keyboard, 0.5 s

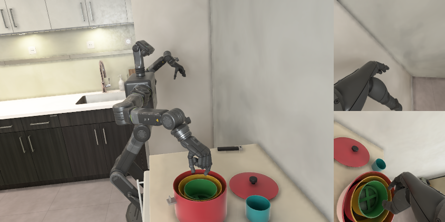R 78 535 819, -8 99 -15, 90 1 -45, 20, tips 15 22 125, 15 71 125, 6 43 74, -10 40 66, -21 39 60. L 75 449 2172, 1 100 0, -78 0 -62, 96, tips 15 12 123, 21 -106 124, 4 -106 125, -13 -107 122, -28 -104 102. Base. Camera 721, -3 33 94, 100 9 0

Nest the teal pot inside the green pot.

R> a3 x1 L> a3 r1 s1 B 28 2 0.0
